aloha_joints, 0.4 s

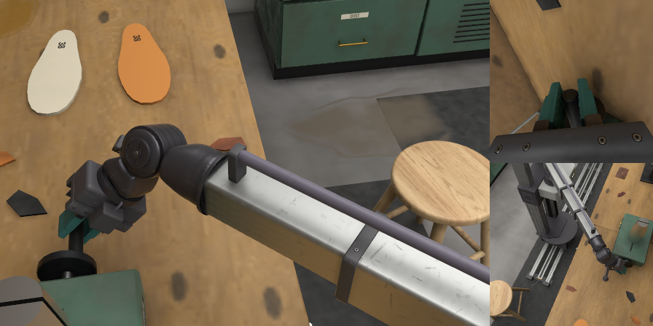R joints 44 167 167 34 -60 -143, 701 -513 946, 70 -1 -72, -72 1 -70, 20. Torso joints 607. Camera 552 46 1621, -12 -68 -72, -99 17 0
[0.774, 0.167, 0.167, 0.590, -1.046, -2.497, 0.21, 0.607]

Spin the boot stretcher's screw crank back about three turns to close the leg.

[0.767, 0.169, 0.169, 0.595, -1.033, -2.497, 0.19, 0.608]
